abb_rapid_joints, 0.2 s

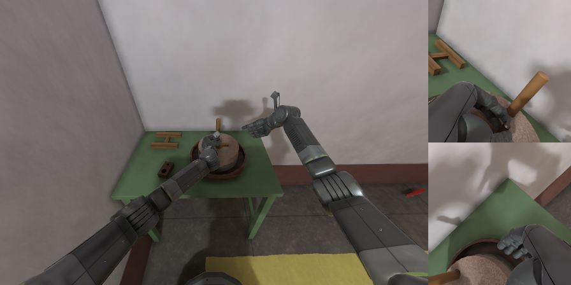R joints 63 20 -30 54 51 -68 85, 716 -167 210, 25 82 -52, 58 -55 -60, 76, tips 15 1 124, 21 92 126, 4 92 125, -13 92 122, -27 93 108. L joints 50 2 -55 61 -22 -49 143, 703 -16 143, 69 -59 -42, -64 -77 4, 7, tips 16 -35 125, 25 -57 126, 7 -58 125, -10 -43 56, -22 -42 51. Torso joints 295. Base. Camera 98 14 656, 75 -1 -66, -1 -100 1
T_ROB_R: MoveAbsJ [62.8,20.0,-30.3,53.6,51.1,-68.1,84.9], vmax, fine, tool0;
T_ROB_R: g_MoveTo 75.7;
T_ROB_R: Set_thumb [15.3,1.3,124.3];
T_ROB_R: Set_index [20.7,92.2,125.7];
T_ROB_R: Set_middle [4.1,91.9,125.3];
T_ROB_R: Set_ring [-13.0,92.5,121.5];
T_ROB_R: Set_little [-27.1,92.5,108.0];
T_ROB_L: MoveAbsJ [49.8,1.8,-55.0,61.0,-21.9,-48.5,143.4], vmax, fine, tool0;
T_ROB_L: g_MoveTo 6.8;
T_ROB_L: Set_thumb [16.3,-35.4,124.5];
T_ROB_L: Set_index [24.6,-56.6,126.1];
T_ROB_L: Set_middle [6.5,-57.7,124.8];
T_ROB_L: Set_ring [-10.0,-42.9,55.8];
T_ROB_L: Set_little [-21.9,-41.7,50.6];
Set_torso [295.4];
Set_base [0.0,0.0,0.0];

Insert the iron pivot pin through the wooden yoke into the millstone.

T_ROB_R: g_MoveTo 75.9;
T_ROB_R: Set_thumb [14.7,1.9,124.3];
T_ROB_R: Set_index [21.0,91.8,125.7];
T_ROB_R: Set_middle [4.1,92.1,125.3];
T_ROB_R: Set_ring [-13.0,92.7,121.5];
T_ROB_R: Set_little [-27.4,93.9,107.2];
T_ROB_L: MoveAbsJ [49.8,1.8,-55.0,61.1,-21.6,-48.7,143.2], vmax, fine, tool0;
T_ROB_L: g_MoveTo 7.6;
T_ROB_L: Set_thumb [16.4,-34.2,124.6];
T_ROB_L: Set_index [24.6,-57.7,126.1];
T_ROB_L: Set_middle [6.6,-58.8,124.9];
T_ROB_L: Set_ring [-10.4,-42.4,56.0];
T_ROB_L: Set_little [-21.2,-40.9,51.2];
Set_base [0.1,0.0,0.0];
